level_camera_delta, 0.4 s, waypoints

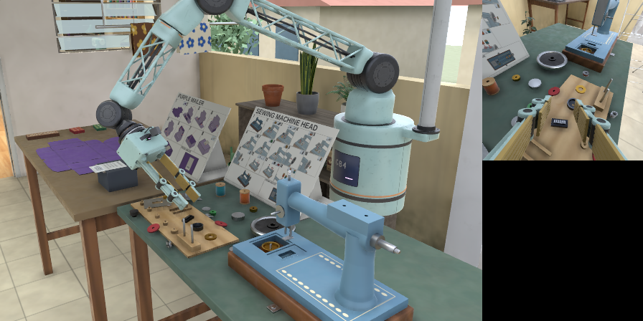R -166 525 1214, 67 64 -38, -50 1 -86, 50. Base. Camera 610, 0 32 95, 100 1 0

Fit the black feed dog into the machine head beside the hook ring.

R496523506496498498500 B500500500
